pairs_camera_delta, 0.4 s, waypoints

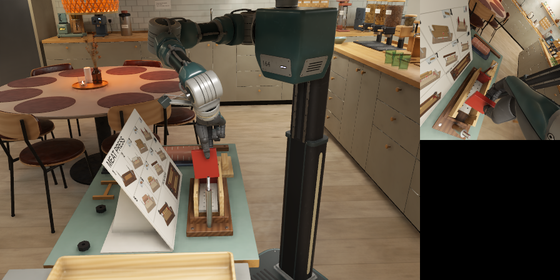R -7 35 995, 8 95 29, 6 -29 95, 8, tips 15 36 123, 24 59 125, 7 58 125, -10 43 56, -22 42 51. Base. Camera 622, -2 -92 -38

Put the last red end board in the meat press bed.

position x=+7 y=+29 z=-15 rotation rx=-0.3 ry=-3.8 rz=-1.5 grip=-8 thumb thumb_x=+0 thumb_y=+12 thumb_z=-4 index index_x=-1 index_y=-5 index_z=-2 middle middle_x=-1 middle_y=-6 middle_z=-3 ring ring_x=+0 ring_y=+0 ring_z=+0 little little_x=+0 little_y=+0 little_z=+0 | base forward=+0 left=+0 turn_left=+0.0
